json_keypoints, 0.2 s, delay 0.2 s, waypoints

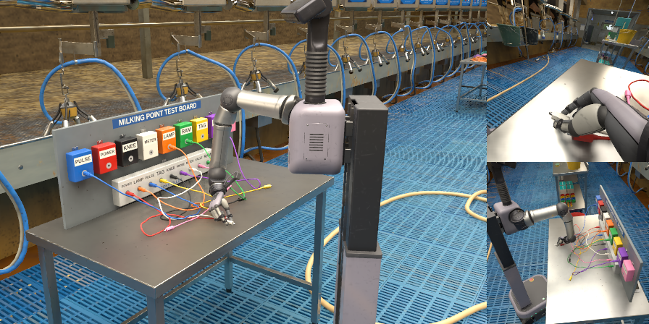R 336 -109 812, -56 31 -77, 48 88 1, 4, tips 14 27 106, 13 52 106, 5 36 62, -9 34 55. Base. Camera 120 1473 1530, 10 -95 -30, -100 -10 0
{"arm": {"points": [402.8, -145.6, 904.7, 330.2, -119.4, 811.9, 341.8, -98.1, 812.1], "thumb": [14.2, 27.2, 105.7], "index": [12.8, 51.7, 106.3], "middle": [5.4, 36.4, 62.4], "ring": [-8.5, 33.8, 55.4]}, "base": [0.0, 0.0, 0.000]}

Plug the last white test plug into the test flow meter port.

{"arm": {"points": [401.0, -146.2, 902.0, 329.9, -118.4, 809.0, 339.7, -100.9, 808.9], "thumb": [15.9, 54.6, 93.1], "index": [17.9, 26.3, 94.0], "middle": [5.4, 36.6, 57.1], "ring": [-8.5, 33.9, 51.0]}, "base": [0.3, 0.0, 0.000]}
